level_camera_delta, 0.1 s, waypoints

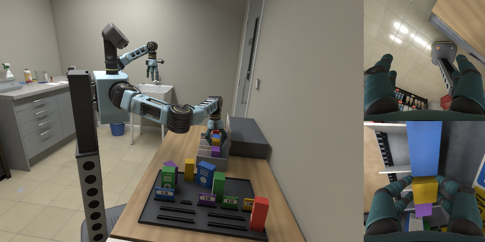R 206 467 975, 13 99 -2, 98 -13 -16, 37, tips 19 -27 131, 19 26 131, -19 26 131, -19 -27 131. L -213 210 1523, 0 100 0, 42 0 -91, 112, tips 19 66 131, 19 -66 131, -19 -66 131, -19 66 131. Base. Camera 1431, 1 34 94, 100 -4 0

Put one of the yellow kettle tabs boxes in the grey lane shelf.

R500512500500501500486t500508499i500488497m500488497r500512497 L500500500 B500500501
